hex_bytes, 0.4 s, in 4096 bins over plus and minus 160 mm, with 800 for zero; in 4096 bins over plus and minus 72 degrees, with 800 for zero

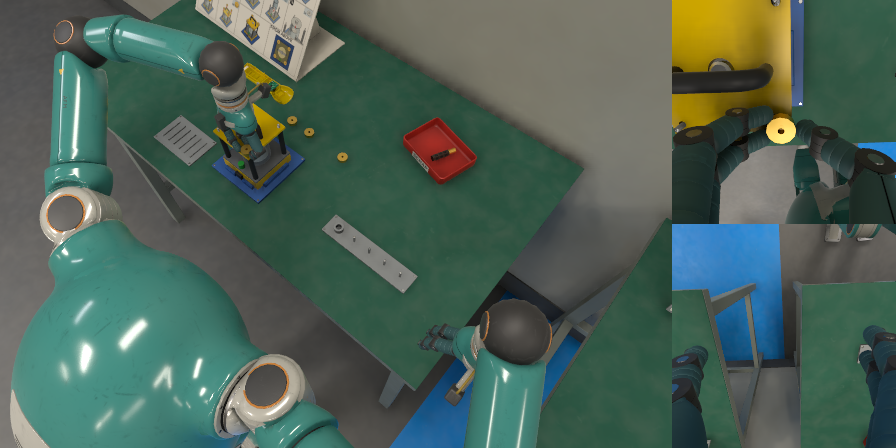R 184 765 138, 0 100 1, -76 -1 65, 126, tips 0 -75 146, 12 74 147, -12 74 147. L -203 816 595, 0 100 0, 69 0 -73, 19, tips 0 18 145, 12 -17 146, -12 -19 146. Base. Camera 968, -2 89 46, 100 2 0

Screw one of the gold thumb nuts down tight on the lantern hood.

80080080080080080000080080080080080080080080080081B7FB7FF7FD7F92BCD96800800800800800800800800800800800800
